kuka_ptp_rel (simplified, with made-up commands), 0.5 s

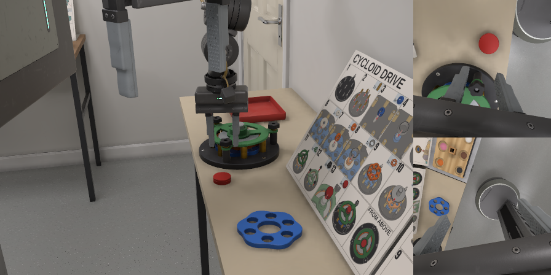R joints 145 28 -122 130 -58 35 -131, 394 -204 377, 0 0 -100, -65 -76 0, 110. L joints 93 46 -118 126 -67 -14 -102, 393 304 82, 1 0 -100, -100 -3 -1, 42. Torso joints 795. Base. Camera 491 -701 511, -12 91 -38, 99 11 -5

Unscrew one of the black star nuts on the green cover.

R: PTP_REL {A1 0.01, A2 0.07, A3 -0.01, A4 0.08, A5 0.00, A6 -0.04, A7 0.01}
L: PTP_REL {A1 0.81, A2 4.68, A3 -0.11, A4 -1.25, A5 -0.27, A6 1.21, A7 -10.91}
